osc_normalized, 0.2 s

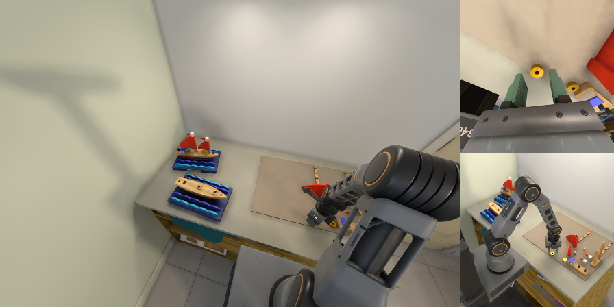R 386 -102 855, 0 0 -100, 76 -65 0, 41. Base. Camera 18 189 1556, 67 19 -71, 27 -96 0

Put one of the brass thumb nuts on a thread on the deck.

[-0.001, 0.000, -0.100, 0.000, 0.000, 0.000, 0.12, 0.000, 0.000, 0.000]
